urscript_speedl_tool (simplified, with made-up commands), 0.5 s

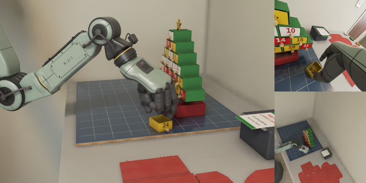R 57 298 740, 13 97 20, 82 1 -58, 30, tips 19 22 149, 20 90 150, 8 53 89, -13 48 79. Base. Camera 363, 0 31 95, 100 1 0

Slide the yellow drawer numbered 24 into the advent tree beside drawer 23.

speedl(in_tool([0.004, 0.018, -0.002, 0.39, 0.35, -1.05]), a=5)
rq_move(189)
set_thumb([0.000, 0.000, 0.000])
set_index([-0.001, 0.003, 0.000])
set_middle([-0.002, 0.000, 0.002])
set_ring([0.000, 0.000, 0.002])
set_base([0.000, 0.000, 0.000])
